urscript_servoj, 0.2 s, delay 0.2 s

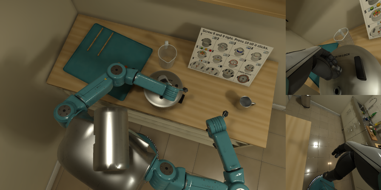R joints 56 75 -52 127 78 -115 163, 330 -382 237, 14 27 -95, -41 -86 -30, 66, tips 15 7 124, 21 88 125, 4 88 125. L joints 81 -6 -91 77 51 -113 131, 463 -21 190, 0 0 -100, -61 -79 0, 24, tips 15 -28 124, 24 -67 125, 6 -66 125. Torso joints 418. Base. Camera 60 -190 1395, 23 19 -95, 51 -86 -5
servoj([0.9860, 1.3175, -0.9096, 2.2247, 1.3669, -2.0152, 2.8395]) # right
rq_move(79) # right
set_thumb([0.015, 0.007, 0.124]) # right
set_index([0.021, 0.088, 0.125]) # right
set_middle([0.004, 0.088, 0.125]) # right
servoj([1.4121, -0.1126, -1.5958, 1.3418, 0.8912, -1.9785, 2.2871]) # left
rq_move(193) # left
set_thumb([0.015, -0.028, 0.124]) # left
set_index([0.024, -0.067, 0.125]) # left
set_middle([0.006, -0.066, 0.125]) # left
set_torso([0.418])
set_base([0.000, 0.000, 0.0000])

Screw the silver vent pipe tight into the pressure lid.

rq_move(80) # right
set_thumb([0.014, 0.006, 0.124]) # right
set_index([0.021, 0.087, 0.125]) # right
servoj([1.4123, -0.1118, -1.5958, 1.3422, 0.8912, -1.9776, 2.2863]) # left
rq_move(210) # left
set_thumb([0.015, -0.028, 0.125]) # left
set_index([0.024, -0.060, 0.125]) # left
set_middle([0.006, -0.058, 0.125]) # left
set_base([0.000, 0.000, 0.0004])
